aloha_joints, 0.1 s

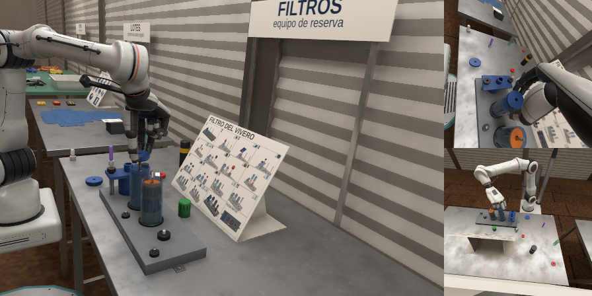R joints 58 4 91 -5 119 -148, 381 -289 201, 0 0 -100, 64 77 0, 49, tips 22 31 176, 34 100 178, 9 101 177, -14 61 79, -31 60 72. Torso joints 378. Base. Camera 83 -1154 507, 53 79 -29, 84 -53 9
[1.014, 0.068, 1.588, -0.092, 2.082, -2.588, 0.36, 0.022, 0.031, 0.176, 0.034, 0.100, 0.178, 0.009, 0.101, 0.177, -0.014, 0.061, 0.079, -0.031, 0.060, 0.072, 0.378, 0.000, 0.000, 0.000]

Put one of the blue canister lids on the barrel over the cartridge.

[1.014, 0.069, 1.593, -0.087, 2.073, -2.587, 0.25, 0.023, 0.049, 0.173, 0.033, 0.091, 0.176, 0.009, 0.093, 0.176, -0.014, 0.062, 0.079, -0.031, 0.060, 0.072, 0.378, 0.000, 0.000, 0.000]
